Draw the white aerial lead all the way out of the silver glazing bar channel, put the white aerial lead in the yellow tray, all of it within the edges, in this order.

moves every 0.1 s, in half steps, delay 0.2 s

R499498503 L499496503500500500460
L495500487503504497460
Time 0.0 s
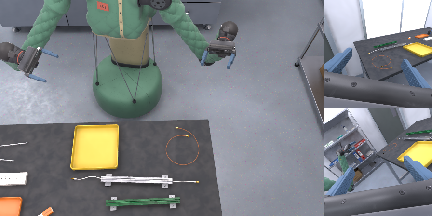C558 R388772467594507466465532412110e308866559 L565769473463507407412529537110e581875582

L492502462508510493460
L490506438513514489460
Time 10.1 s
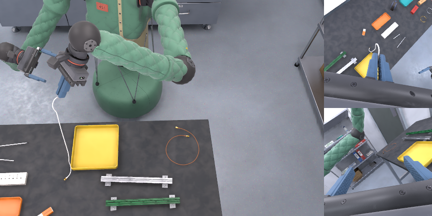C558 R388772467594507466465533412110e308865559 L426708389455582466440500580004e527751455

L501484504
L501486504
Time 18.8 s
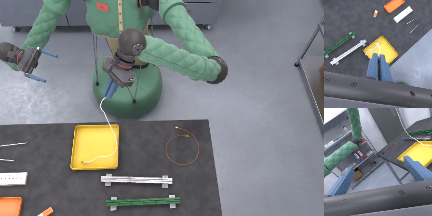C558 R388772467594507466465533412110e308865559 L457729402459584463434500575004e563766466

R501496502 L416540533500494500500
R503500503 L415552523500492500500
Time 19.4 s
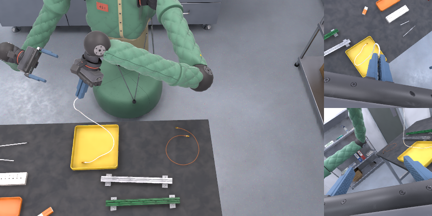C558 R388772467594507466465533412110e308866559 L429745411463584460427500568004e548772460

R503496501 L490578455499484503500
L515580448499484503500
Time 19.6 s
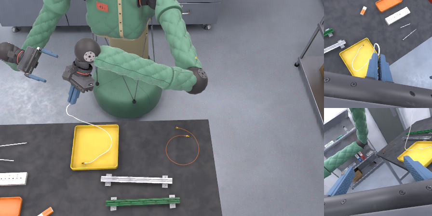C558 R388772467594507466465533412110e308866559 L421753408465584458423500564004e542775458

L534580449498482501500
L545580454498482501500
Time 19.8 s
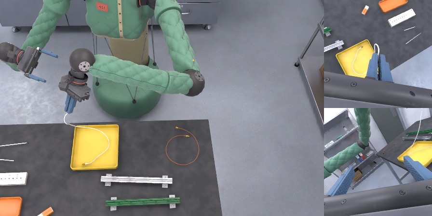C558 R388772467594507466465533412110e308866559 L419759404467583456421500561004e541779458

L552580462498482501500
L553578470498482501500
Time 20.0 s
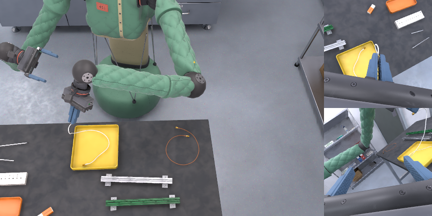C558 R388772467594507466465533412110e308865559 L423771397470583453416500554004e544784460

L554584480498480501500
L552590490500478500500
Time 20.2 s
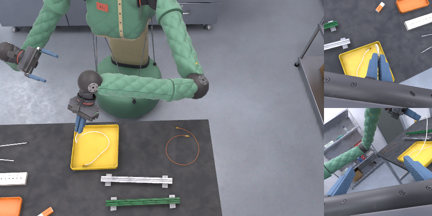C558 R388772467594507466465533412110e308865559 L428780392473583451412500548004e548788462

L548594502500476500500
L542592510500476500500
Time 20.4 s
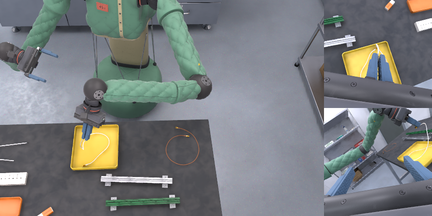C558 R388772467594507466465533412110e308866559 L434789390476582448409500542004e552793465

L537586514499476498500
L530576517501478497500
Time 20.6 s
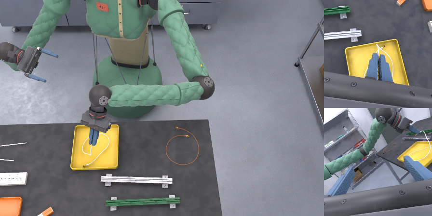C558 R388772467594507466465533412110e308866559 L439800389481582447406500533004e556799468

L524564519502482499500
L521552516500484500500
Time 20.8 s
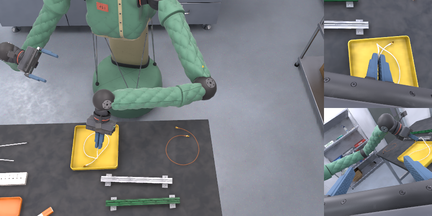C558 R388772467594507466465533412110e308866559 L442808390485582445404500527004e559803470

L515540512500486500500
L510528511502490499500
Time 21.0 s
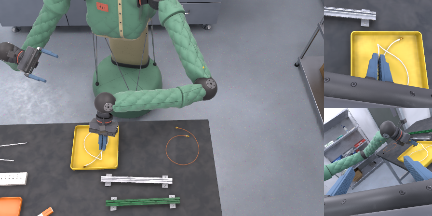C558 R388772467594507466465533412110e308866559 L446818393491583445402500517004e561807473

L507514506
hold
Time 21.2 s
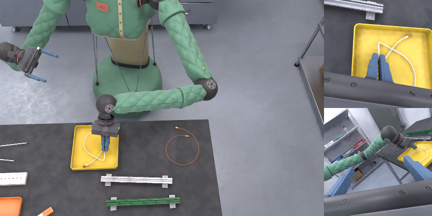C558 R388772467594507466465533412110e308866559 L447823394494583444401500512004e562810474

hold
hold
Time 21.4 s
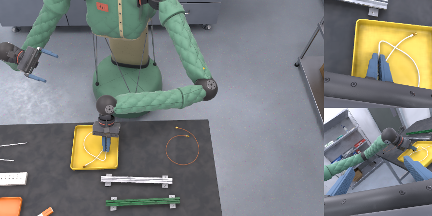C558 R388772467594507466465533412110e308866559 L448825395495583445400501510004e562811474

hold
hold
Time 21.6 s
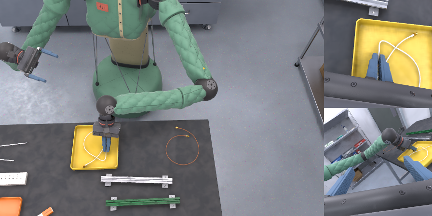C558 R388772467594507466465533412110e308866559 L448825395495583445400501510004e562811474

L498496501
hold
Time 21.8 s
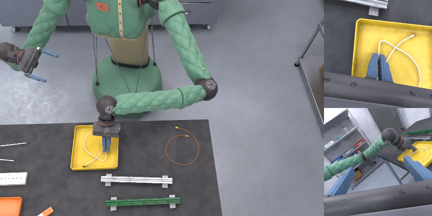C558 R388772467594507466465533412110e308866559 L448825395495583445400501510004e562811474

hold
hold
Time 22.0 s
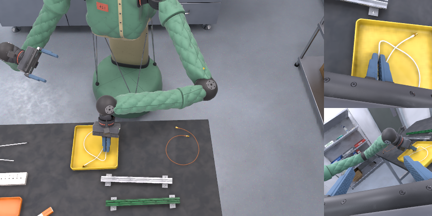C558 R388772467594507466465533412110e308866559 L448825394495583445400501510004e562811474

hold
hold
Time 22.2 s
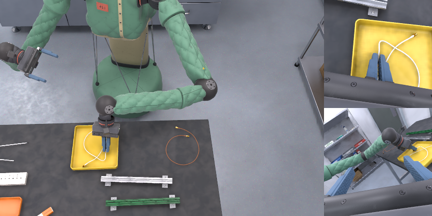C558 R388772467594507466465533412110e308866559 L448825394495583445400501510004e562811474

hold
hold
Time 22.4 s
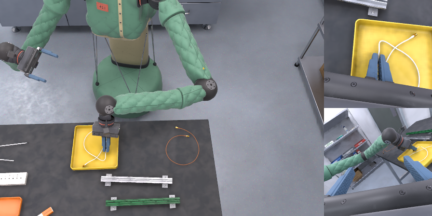C558 R388772467594507466465533412110e308866559 L448825394495583445400501510004e562811474

hold
hold
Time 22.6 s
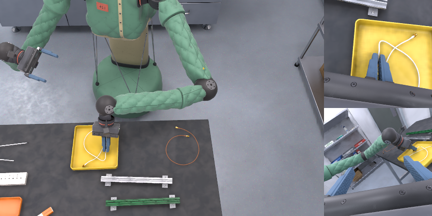C558 R388772467594507466465533412110e308866559 L448825394495583445400501510004e562811474

hold
hold
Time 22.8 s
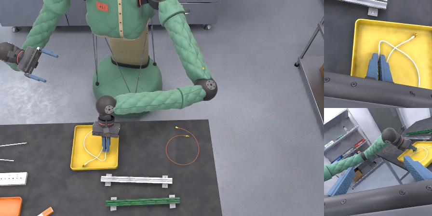C558 R388772467594507466465533412110e308866559 L448825394495583445400501510004e562811474

hold
hold
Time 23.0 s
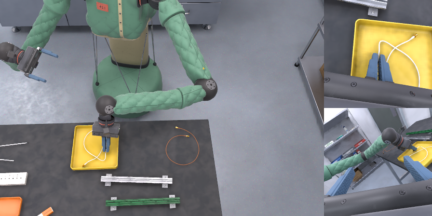C558 R388772467594507466465533412110e308866559 L448825394495583445400501510004e562811474

hold
hold
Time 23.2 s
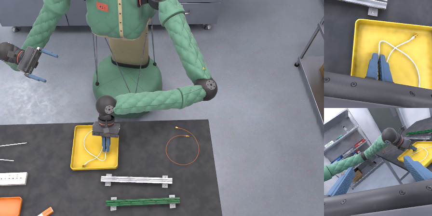C558 R388772467594507466465533412110e308866559 L448825394495583445400501510004e562811474

hold
hold
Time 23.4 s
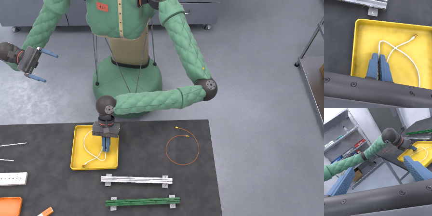C558 R388772467594507466465533412110e308866559 L448825394495583445400501510004e562811474

hold
hold
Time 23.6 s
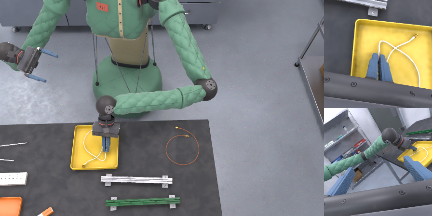C558 R388772467594507466465533412110e308866559 L448825394495583445400501510004e562811474

hold
hold
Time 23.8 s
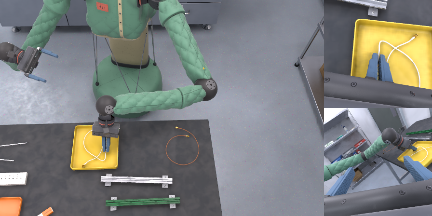C558 R388772467594507466465533412110e308866559 L448825394495583445400501510004e562811474

hold
hold
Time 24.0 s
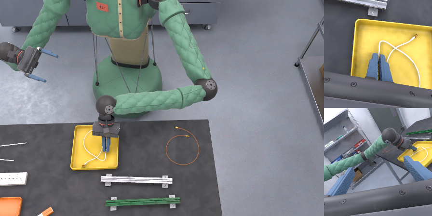C558 R388772467594507466465533412110e308866559 L448825394495583445400501510004e562811474

hold
hold
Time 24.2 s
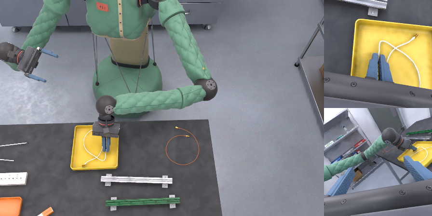C558 R388772467594507466465533412110e308866559 L448825394495583445400501510004e562811474

hold
hold
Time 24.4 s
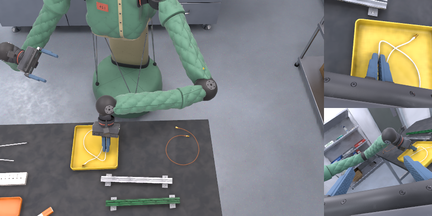C558 R388772467594507466465533412110e308866559 L448825394495583445400501510004e562811474

hold
hold
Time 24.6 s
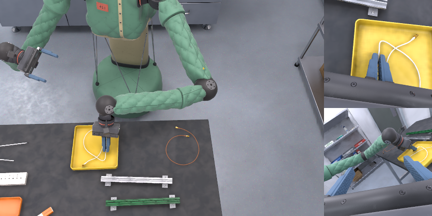C558 R388772467594507466465533412110e308866559 L448825394495583445400501510004e562811474

hold
hold
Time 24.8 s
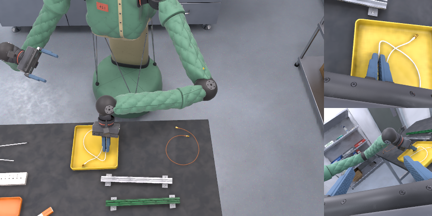C558 R388772467594507466465533412110e308866559 L448825394495583445400501510004e562811474

hold
hold
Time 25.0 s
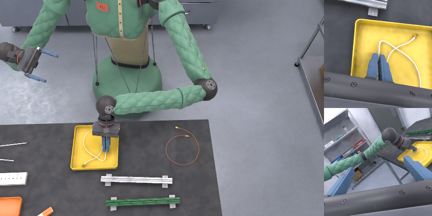C558 R388772467594507466465533412110e308866559 L448825394495583445400501510004e562811474

hold
hold
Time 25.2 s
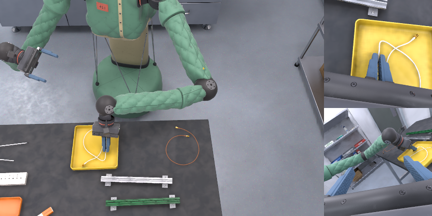C558 R388772467594507466465533412110e308866559 L448825394495583445400501510004e562811474

hold
hold
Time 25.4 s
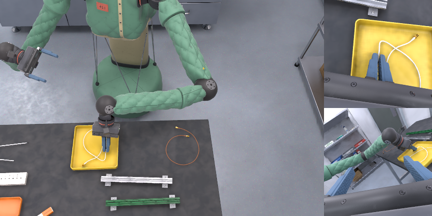C558 R388772467594507466465533412110e308866559 L448825394495583445400501510004e562811474

hold
hold
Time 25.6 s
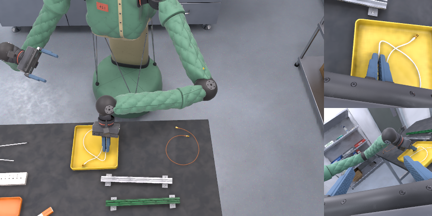C558 R388772467594507466465533412110e308866559 L448825394495583445400501510004e562811474

hold
hold
